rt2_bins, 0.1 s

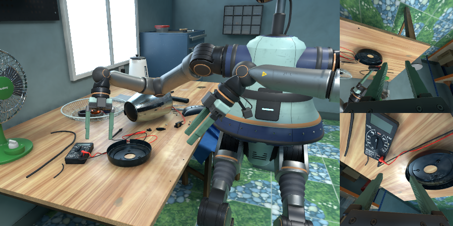R 279 -556 92, 47 17 -87, -62 76 -18, 69. L 330 -204 172, 18 -58 -79, 92 39 -8, 44. Camera 983 -30 489, -88 -32 -34, -34 94 0

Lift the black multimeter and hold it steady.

0 128 112 125 141 122 113 12 128 128 128 128 128 128 115
